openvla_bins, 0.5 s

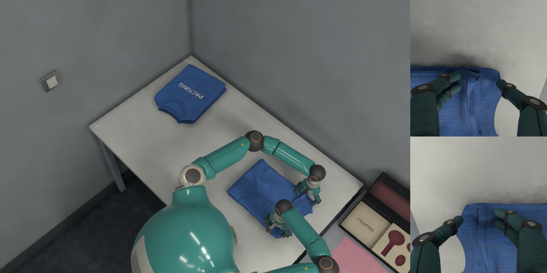R 321 419 1846, 1 56 83, -70 -59 40, 54, tips 0 -36 145, 12 35 147, -12 35 147. L 478 287 1935, 1 56 83, 70 59 -41, 63, tips 0 41 146, 12 -39 147, -12 -39 147. Base. Camera 1801, 0 -56 -83

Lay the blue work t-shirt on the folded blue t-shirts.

128 131 132 128 128 128 109 128 128 128 128 128 128 128 128 128 128 131 133 128 128 128 128 128 128 128 128 128 128 128 128 128 128 128 128
